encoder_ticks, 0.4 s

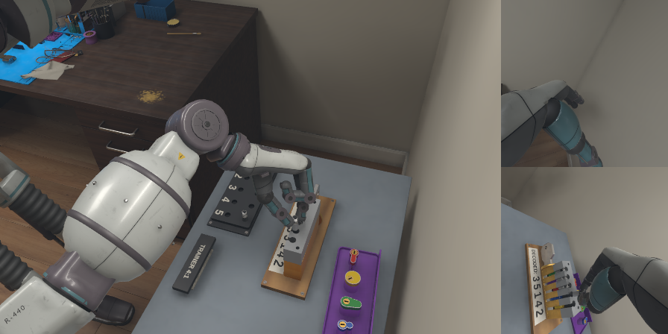R joints 95 34 -69 112 32 -79 26, 778 -28 991, 34 -28 -90, 79 61 11, 0, tips 21 43 152, 25 69 155, 9 56 79. L joints 48 70 22 129 49 -100 116, 613 532 1297, 78 -26 -57, -23 -96 14, 119, tips 21 13 152, 30 -130 154, 6 -130 154. Torso joints 433. Camera 884 -542 1642, -24 67 -71, 96 28 -6
3131,2436,1265,3323,2418,1145,2345,0,21,43,152,25,69,155,9,56,79,2595,2844,2295,3513,2610,909,3372,119,21,13,152,30,-130,154,6,-130,154,433

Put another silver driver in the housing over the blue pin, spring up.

3128,2435,1264,3321,2414,1148,2346,0,22,50,151,25,60,152,9,55,79,2595,2844,2294,3513,2609,909,3372,119,21,13,152,30,-130,154,6,-130,154,433
